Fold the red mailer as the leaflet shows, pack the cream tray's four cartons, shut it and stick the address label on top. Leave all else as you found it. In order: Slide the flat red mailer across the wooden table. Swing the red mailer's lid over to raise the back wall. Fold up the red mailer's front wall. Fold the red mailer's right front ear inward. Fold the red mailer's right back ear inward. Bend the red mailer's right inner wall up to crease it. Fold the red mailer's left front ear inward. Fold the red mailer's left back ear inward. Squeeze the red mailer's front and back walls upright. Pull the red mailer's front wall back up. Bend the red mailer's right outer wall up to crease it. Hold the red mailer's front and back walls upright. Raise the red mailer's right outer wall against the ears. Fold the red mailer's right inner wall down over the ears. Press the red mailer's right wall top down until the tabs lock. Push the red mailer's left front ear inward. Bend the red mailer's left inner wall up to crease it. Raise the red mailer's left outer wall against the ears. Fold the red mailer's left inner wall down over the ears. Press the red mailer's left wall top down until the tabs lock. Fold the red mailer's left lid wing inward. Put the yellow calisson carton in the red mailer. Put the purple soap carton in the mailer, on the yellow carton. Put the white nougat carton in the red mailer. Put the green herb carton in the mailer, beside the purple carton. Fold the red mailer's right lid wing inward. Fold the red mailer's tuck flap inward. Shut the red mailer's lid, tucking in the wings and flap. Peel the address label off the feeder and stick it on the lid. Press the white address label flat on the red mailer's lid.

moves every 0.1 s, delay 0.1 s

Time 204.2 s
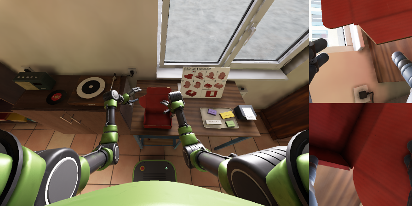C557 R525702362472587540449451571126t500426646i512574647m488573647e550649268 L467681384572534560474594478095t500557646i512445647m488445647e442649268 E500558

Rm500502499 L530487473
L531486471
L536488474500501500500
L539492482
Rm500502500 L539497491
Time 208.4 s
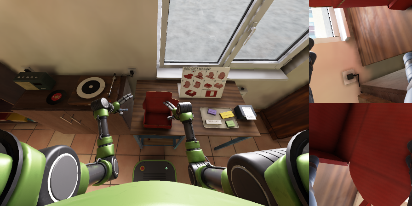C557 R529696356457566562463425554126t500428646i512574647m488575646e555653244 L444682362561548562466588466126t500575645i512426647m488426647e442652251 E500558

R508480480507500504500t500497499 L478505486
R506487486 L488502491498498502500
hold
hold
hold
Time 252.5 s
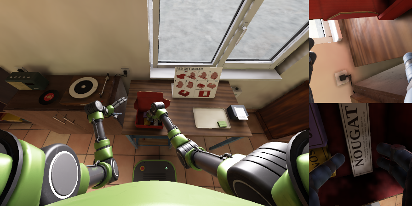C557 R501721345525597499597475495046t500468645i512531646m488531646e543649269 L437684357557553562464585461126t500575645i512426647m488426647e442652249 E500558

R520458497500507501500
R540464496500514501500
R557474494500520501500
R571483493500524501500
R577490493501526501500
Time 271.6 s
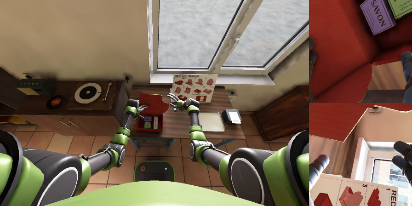C557 R534706388433534566476406524095t500444645i512555647m488555647e557648273 L470723364532586539444550434126t500572647i512426647m488425646e448649271 E500558

Lt500514494
Lt500514493
Lm500501500
Lt500514492
Lt500515492
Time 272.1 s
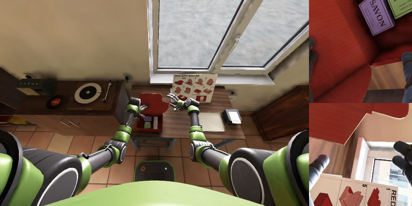C557 R534706388433534566476406524095t500444645i512555647m488555647e557648273 L471724365531587538444549433126t500573646i512426647m488425646e449648272 E500558

hold
R498499500 Lt500516492
R497499500
Lt500516492m500502501
Lt500517492
hold
Lt500517491
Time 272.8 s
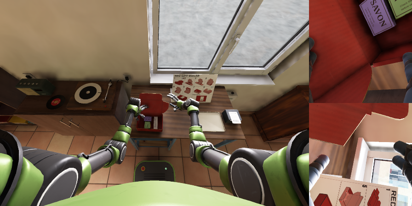C557 R533706388433534566476406524095t500444645i512555647m488555647e557648273 L471723365531587538444549433126t500575646i512426647m488426647e449648272 E500558

hold
Lm500501501
R495499499 Lt500514492
R487499498
R479498495500499499500
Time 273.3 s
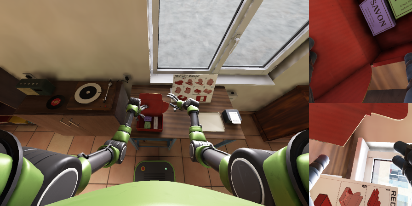C557 R533706388433534566476406524095t500444645i512555647m488555647e557648272 L471723365531587538444549433126t500576645i512426647m488426647e449648272 E500558

R474494489 Lt500513492
R474490482 Lm500501500
R479485473
R481482468 Lt500513493
R479481467 Lt500513494
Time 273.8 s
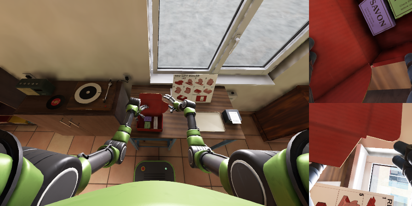C557 R524702380433535566475406524095t500443645i512555647m488555647e555651264 L471724365531587538444549434126t500576644i512426647m488426647e449648272 E500558

R473483470 Lt500512494
R466487477
R462491484 Lt500512494
R462496493
R465499501 L498509495t500512495
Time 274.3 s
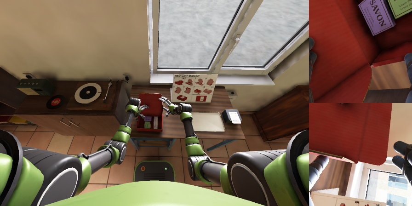C557 R512698373433535566475406524096t500442645i512555647m488555647e553652255 L471724365531587538444549434126t500576645i512426647m488426647e449648272 E500558

R470502507
R476503508 Lt500511495
R484503506t500502501
hold
R496500501 Lt500510494
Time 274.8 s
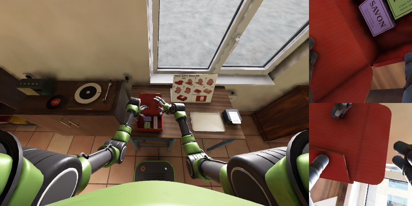C557 R505699375433535566475406524095t500443646i512555647m488555647e552652258 L471723365530588538443548433126t500577646i512426647m488427647e449648272 E500558

hold
Lt500509494
Rt500502500
Lt500509495m500499500
hold
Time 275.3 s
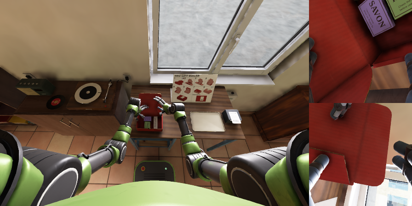C557 R505699375433535566475406524094t500444646i512555647m488555647e552652258 L471724365530588537443548433126t500576644i512426647m488426647e449648272 E500558

Lt500509496
R502499499 Lt500508496
R509497495t500501500
R521496492 Lt500508496
R535496491
R547498492 Lt500508497
R554499495 Lm500500499
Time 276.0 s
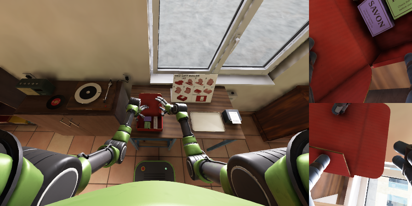C557 R514697373433535566475406524094t500444646i512555647m488555647e554652255 L471724365530588537443548433126t500576645i512426647m488426647e449648272 E500558

R550497505500497500500t500499500
R532490523499490499500
R511482543499483497500
R492476559498478496500
R479474565497475495500
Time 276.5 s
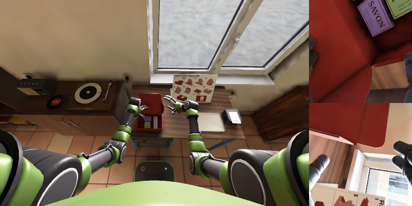C557 R526695380427536558472407522094t500444646i512555647m488555647e556649270 L471724365530588537443548433126t500576645i512426647m488426646e449648273 E500558

R466474562497472495500
R454477550497471495500 Lt500507497m500500501
R444483531498471496500
R440489514499474496500
R447494502499480497500
